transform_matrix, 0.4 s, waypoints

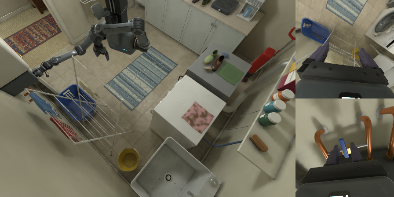R 708 -680 1053, 94 -34 0, 34 94 10, 36. L 319 -35 1241, 0 0 -100, 0 100 0, 94. Base. Camera 981 632 2282, -39 -12 -91, -37 93 3
right matrix: 0.033 0.337 0.941 0.708 0.091 0.936 -0.339 -0.680 -0.995 0.097 0.000 1.053; gripper: 0.036
left matrix: -1.000 0.000 -0.001 0.319 0.000 1.000 0.000 -0.035 0.001 0.000 -1.000 1.241; gripper: 0.094
base: 0.000 0.000 0.000

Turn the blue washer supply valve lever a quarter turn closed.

right matrix: -0.020 0.073 0.997 0.606 -0.259 0.963 -0.076 -0.605 -0.966 -0.260 0.000 1.068; gripper: 0.041
